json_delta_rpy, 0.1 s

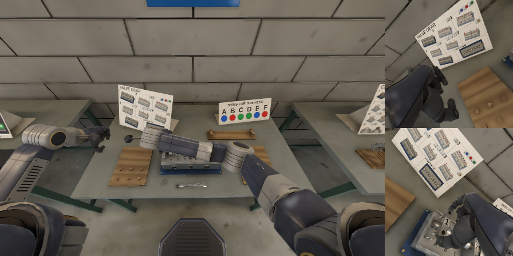R 483 155 185, 0 0 -100, 100 2 0, 43, tips 15 6 125, 15 84 125, 6 45 63, -10 42 56, -22 42 51. L 447 403 242, 0 0 -100, -100 -1 0, 20, tips 17 -22 106, 17 -72 108, 6 -43 74, -10 -40 66, -22 -39 60. Base. Head 0 49. Camera 112 3 742, 66 0 -75, 0 -100 0

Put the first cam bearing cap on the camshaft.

{"right": {"position": {"x": 0.1, "y": 0.1, "z": -2.9}, "rotation": {"roll": 0.5, "pitch": 0.1, "yaw": -0.5}, "grip": 0.29}, "left": {"grip": 0.22}}
